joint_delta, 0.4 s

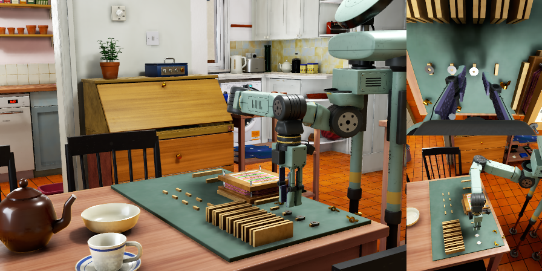R joints 5 102 -85 107 -77 92 -101, 537 361 810, 0 0 -100, 39 -92 0, 33. Torso joints 544. Base. Camera 946 1600 1199, -14 -98 -16, -99 15 -2

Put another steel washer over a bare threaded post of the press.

R502496496504493494501500 B500500500
